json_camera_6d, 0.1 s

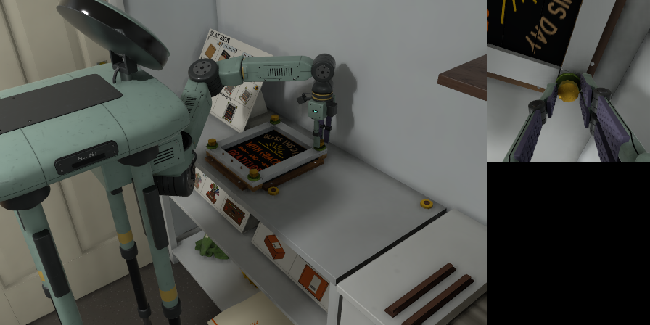R 248 -76 1513, 5 83 55, 60 -47 66, 30. Base. Camera 848, -5 -83 -55
{"arm": {"position": [0.248, -0.076, 1.513], "rotation": [-0.802, -0.296, 0.519, 0.595, -0.465, 0.655], "gripper": 0.030}, "base": [0.000, 0.000, 0.000]}

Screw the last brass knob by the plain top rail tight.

{"arm": {"position": [0.248, -0.077, 1.513], "rotation": [-0.775, -0.316, 0.547, 0.630, -0.452, 0.632], "gripper": 0.020}, "base": [0.000, 0.000, 0.000]}
